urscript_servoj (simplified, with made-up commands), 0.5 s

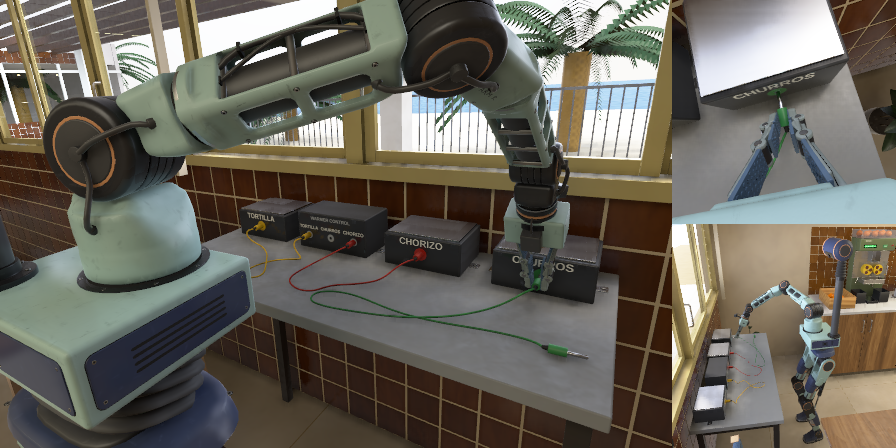R joints 72 72 52 81 -62 32 -1, 584 -396 860, 43 -4 -90, -8 -100 1, 15. Torso joints 419. Base. Camera -241 -444 1238, 81 50 -31, 51 -86 -6
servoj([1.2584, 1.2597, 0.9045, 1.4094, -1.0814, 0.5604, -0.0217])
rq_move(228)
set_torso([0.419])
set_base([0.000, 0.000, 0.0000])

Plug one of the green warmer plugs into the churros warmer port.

servoj([1.2484, 1.2614, 0.9042, 1.3963, -1.0782, 0.5614, -0.0227])
rq_move(255)
